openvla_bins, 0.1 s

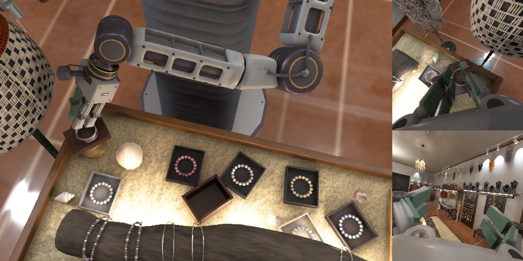R -213 -216 504, 62 56 -55, -74 64 -18, 112. L -272 -33 845, -47 63 61, -53 -76 38, 22. Camera 1680, 0 -44 -90

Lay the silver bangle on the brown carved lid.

128 128 128 128 128 128 255 137 117 119 124 122 131 121
